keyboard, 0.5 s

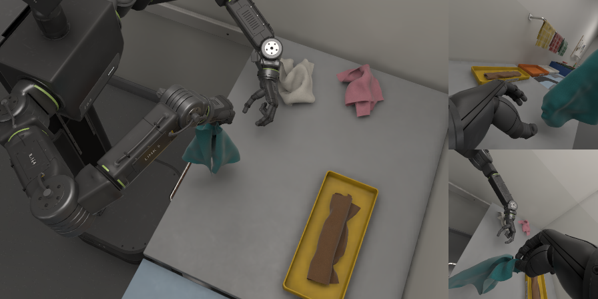R -27 965 589, 0 100 0, 75 0 66, 0, tips 14 34 104, 19 46 105, 5 45 105, -9 36 47, -18 35 43. L 75 1179 736, -66 49 -57, -66 -1 75, 44, tips 13 -11 104, 20 -68 105, 5 -68 105, -8 -34 56, -18 -33 50. Base. Camera 2172, -1 88 47, 100 1 0

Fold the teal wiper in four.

R> a8 w3 q17 L> d6 r3 s24 e4
